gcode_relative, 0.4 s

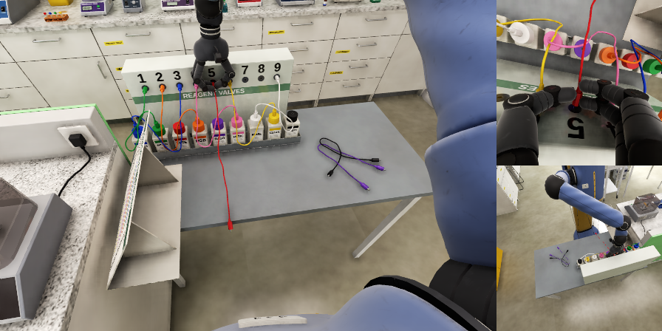R 898 -92 1032, 0 7 -100, -6 100 7, 3, tips 0 -16 159, 15 9 160, -15 11 161. Base. Camera 132 -23 1507, 62 -16 -77, -25 -97 0

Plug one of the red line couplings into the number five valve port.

G91 G1 X2.9 Y-0.3 Z3.1 A0.0 B0.0 C0.0 S0.0
